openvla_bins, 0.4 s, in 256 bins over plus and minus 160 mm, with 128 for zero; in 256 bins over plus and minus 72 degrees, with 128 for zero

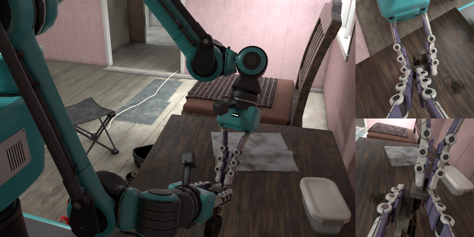R 86 165 757, 46 5 89, 86 22 -46, 40. L 106 127 750, -22 97 4, -85 -22 48, 7. Camera 1117, 0 -90 -45

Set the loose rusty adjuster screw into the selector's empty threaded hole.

128 128 128 128 128 128 67 127 127 128 128 128 128 48
